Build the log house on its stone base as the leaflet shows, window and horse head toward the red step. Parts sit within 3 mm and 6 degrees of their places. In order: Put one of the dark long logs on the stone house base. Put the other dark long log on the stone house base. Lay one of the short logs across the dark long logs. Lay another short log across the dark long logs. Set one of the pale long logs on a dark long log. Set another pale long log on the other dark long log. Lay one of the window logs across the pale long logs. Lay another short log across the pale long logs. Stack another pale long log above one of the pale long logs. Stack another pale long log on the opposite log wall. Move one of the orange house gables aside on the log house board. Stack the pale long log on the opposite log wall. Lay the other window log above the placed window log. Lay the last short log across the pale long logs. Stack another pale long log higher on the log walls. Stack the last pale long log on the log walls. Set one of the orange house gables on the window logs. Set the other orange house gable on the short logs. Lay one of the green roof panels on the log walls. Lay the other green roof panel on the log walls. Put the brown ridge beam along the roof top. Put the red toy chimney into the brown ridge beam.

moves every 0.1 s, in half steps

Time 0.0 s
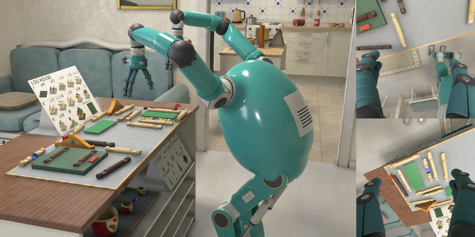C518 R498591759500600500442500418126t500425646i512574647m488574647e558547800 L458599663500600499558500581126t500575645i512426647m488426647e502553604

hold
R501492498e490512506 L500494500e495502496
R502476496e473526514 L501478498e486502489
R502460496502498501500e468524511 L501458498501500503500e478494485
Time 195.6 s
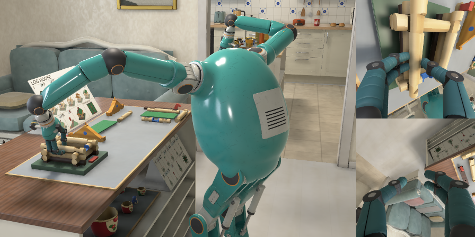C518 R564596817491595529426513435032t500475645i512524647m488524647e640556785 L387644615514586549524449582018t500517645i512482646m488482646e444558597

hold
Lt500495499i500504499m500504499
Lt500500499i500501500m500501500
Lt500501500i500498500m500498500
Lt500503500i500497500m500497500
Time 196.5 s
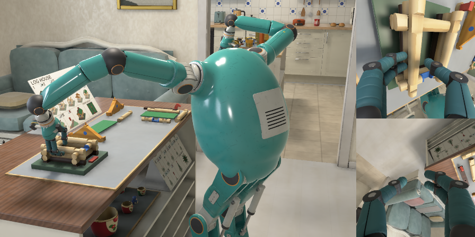C518 R564596817491595529426513435032t500475645i512524647m488524647e640556785 L387644615514586549524449582032t500525645i512476646m488476647e444558597

hold
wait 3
R486496489498498499500 Lt500498500i500502500m500502500
R467496475497494496500 Lt500494499i500504499m500504499
R449508464495492496500 Lt500498500i500501500m500502500
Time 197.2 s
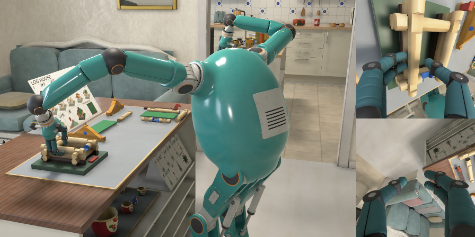C518 R561595815491596528427513433032t500475645i512524647m488524647e637555787 L387644615514586549524449582030t500524645i512477646m488477646e444558597

R436522453495490496500 Lt500501500m500499500
R424532446494488495500 Lm500499500
R420540441493486492500 Lt500502500m500499500
R418544440492486494500
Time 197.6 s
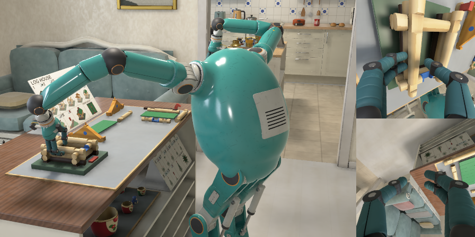C518 R545602803494597523434513426032t500475645i512524647m488524647e622554796 L387644615514586549524449582031t500525645i512477646m488477646e444558597

R420546441494486495500e410498534
R420548441494486495500 L500492496
R420548441493486497500 L498482490
R421550442493486497500 L494468484
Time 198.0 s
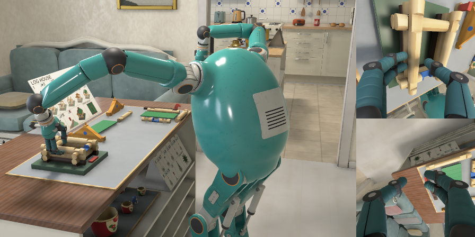C518 R527612790495598517442511419032t500475645i512524647m488524647e601555803 L387642614514586549524449582031t500525645i512477646m488477646e444558597

R420550444493486497500 L494454484499502502500
R420552444493486497500e394520504 L505436504497504507500
R422552445493486497500e397522497 L517426535496508513500
R422554445495486497500e400526492 L527426560494514517500
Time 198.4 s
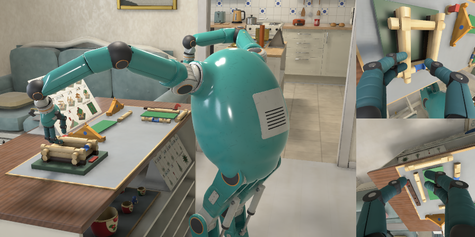C518 R510624778497599511452509413032t500475645i512524647m488524647e578560805 L388630615511588547530452583031t500525645i512477646m488477646e451551594

R422554445495486497500 L532432571492516521500
R424556446492486498500 L535442579489516523500
R424558446492486498500 L536446582489518523500e553460492
R424560446494488499500 L537450584489520523500e542468496
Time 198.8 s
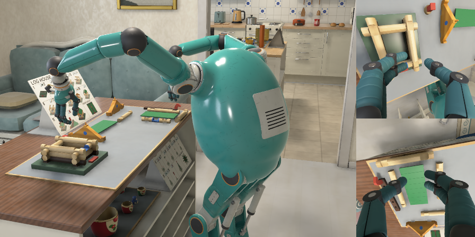C518 R493636766499600506461505408032t500475645i512524647m488524647e557568800 L395617632501592538547466581031t500525645i512477646m488477646e463540591

R426560446494488499500 L538452587489520523500
R436554453494488499500 L538454587487520523500
R450550465496490500500 L540460588485520522500
R465540476497494501500 L540462588483522521500e501492507
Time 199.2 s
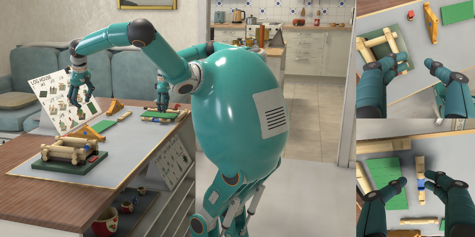C518 R479648755500600501469501405032t500475645i512524647m488524647e542577793 L403607651490595529564484575031t500525645i512477646m488477646e469533593

R480530486 L540462588483522521500e483514498
R490516493 L537462589483520521500e470514508
Re497496496 L536466586483520521500e460506523
L534472576483518516500
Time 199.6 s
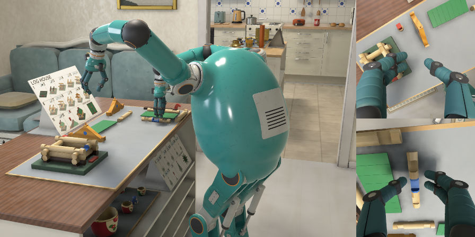C518 R477652753500600500470500405032t500475645i512524647m488524647e539580791 L411599670478596518576505565031t500525645i512477646m488477646e463535596

R502500501500498500500 L529480565487516514500
L521488548490512511500
R500500500 L515494534492508507500
L507498517
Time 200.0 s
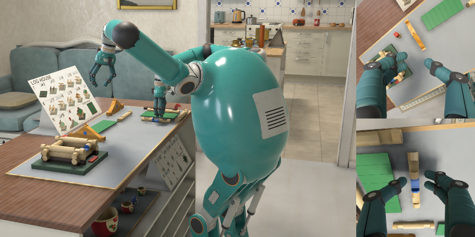C518 R477652753500600500471500404032t500475645i512524647m488524647e539579791 L415596680471595512580517557031t500525645i512477646m488477646e454537602

L502500505
hold
hold
R501516503
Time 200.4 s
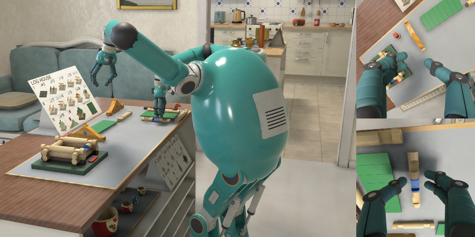C518 R477652753500600500470500404032t500475645i512524647m488524647e539579791 L416596681471595512581517557031t500525645i512477646m488477646e453538602

R502532505499500502500
R501538503
R501534503
R500526500
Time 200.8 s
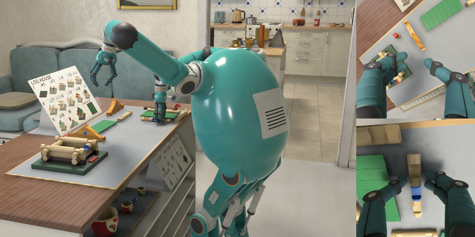C518 R477660754499600500470500404032t500475645i512524647m488524647e539584791 L416596681471595512581517557031t500525645i512477646m488477646e453538602

R500516500
R500508500
hold
Ri500499500m500499500
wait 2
R502500501
R502496501
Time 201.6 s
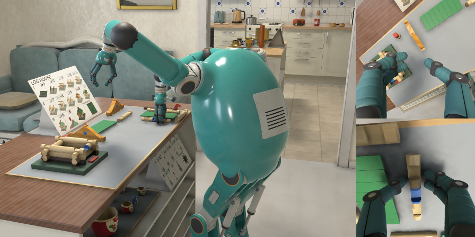C518 R477661754499600500470499404031t500475645i512523647m488523647e539585791 L416596681471595512581517557031t500525645i512477646m488477646e453538602

R500494500
L500498500
hold
hold
Rt500504500i500496500m500496500
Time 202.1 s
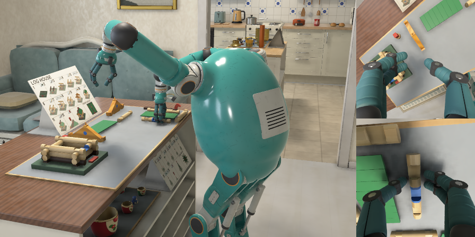C518 R477660754499600500470500404031t500475645i512523647m488523647e539584791 L416596681471595512581517557031t500525645i512477646m488477646e453538602

Rt500505500i500495500m500495500
Ri500495500m500495500
Rt500505500i500495500m500495500
Rt500505500i500495500m500495500
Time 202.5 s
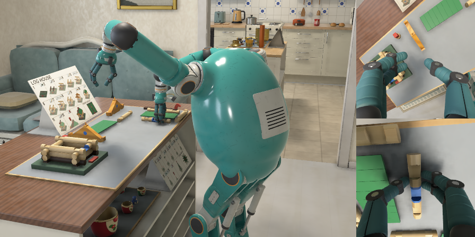C518 R477660754499600500470500404020t500480646i512518647m488518647e539584791 L416596681471595512581517557031t500525645i512477646m488477646e453538602

Rt500502500i500495500m500495500
Rt500502499i500498499m500498499
Rt500507497i500496498m500496498
Rt500511496i500493497m500493497
